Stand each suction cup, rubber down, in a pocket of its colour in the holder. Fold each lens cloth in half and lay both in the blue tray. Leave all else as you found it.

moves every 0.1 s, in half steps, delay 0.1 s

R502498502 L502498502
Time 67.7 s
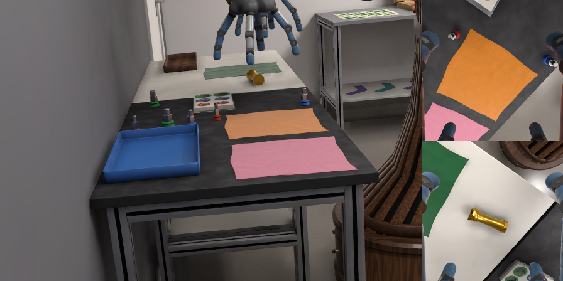C516 R545567814500600500480500402196t500390679i609500679m500609679r391500679e603504900 L525567686500600500520500598195t500610679i610500679m500390679r390500679e615529728

B500502500
B500506501
B500511502
B500517504
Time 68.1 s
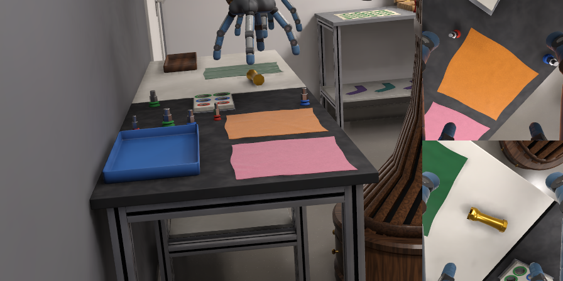C516 R545567812500600500480500402196t500390679i609500679m500609679r391500679e602504898 L525567684500600500520500598195t500610679i610500679m500390679r390500679e614529726

B500522505
R502500494 B500528505
L502500496 B500533506
B499537508
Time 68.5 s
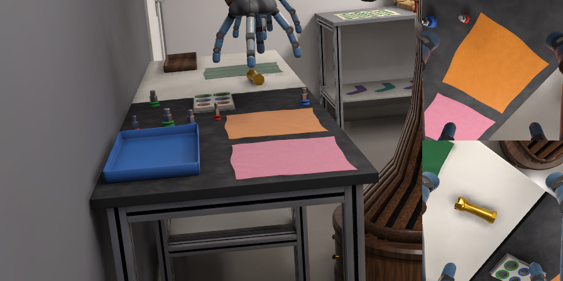C516 R542567798500600500482500402196t500390679i609500679m500609679r391500679e598504885 L525567669500600500518500598195t500610679i610500679m500390679r390500679e613529713

B499541509
B500546509
B500550509
B499553510
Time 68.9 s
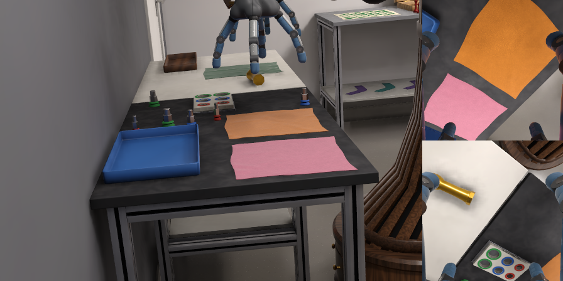C516 R539567774500600500485500401196t500390679i609500679m500609679r391500679e592504863 L525567645500600500515500599195t500610679i610500679m500390679r390500679e612529692

B499556511
B499558512
B499560512
B499562512
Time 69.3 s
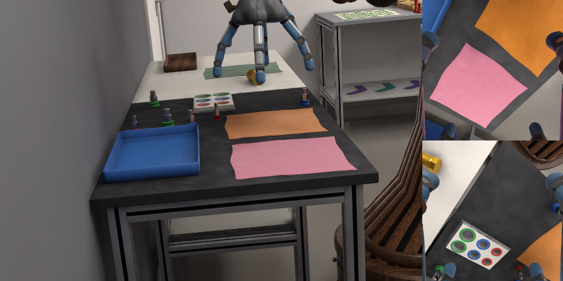C516 R535567744500600500488500401196t500390679i609500679m500609679r391500679e585504835 L525567615500600500512500599195t500610679i610500679m500390679r390500679e611529664

B499563513
B499563513
B500563512
B500562512
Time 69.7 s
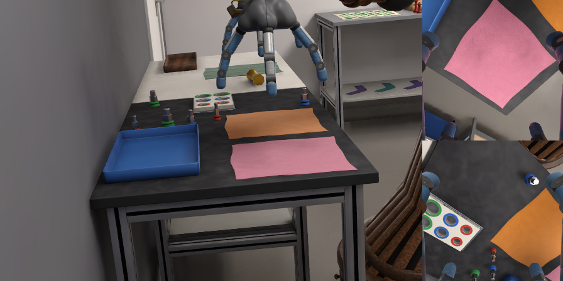C516 R532567711500600500492500400196t500390679i609500679m500609679r391500679e578504804 L527567581500600500508500600195t500610679i610500679m500390679r390500679e611529634

B499561513
B499560512
B499558511
B499555511
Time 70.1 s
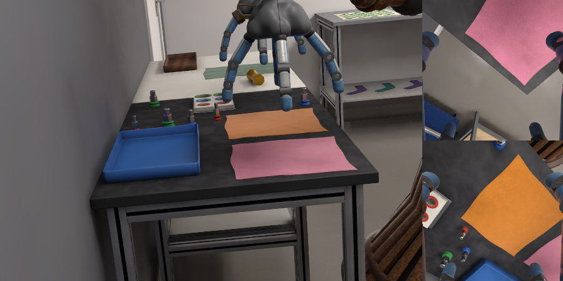C516 R530567679500600500496500400196t500390679i609500679m500609679r391500679e573504774 L530567550500600500504500600195t500610679i610500679m500390679r390500679e612529606

B499552511
B500549510
R502498504 B500546509
B500541508
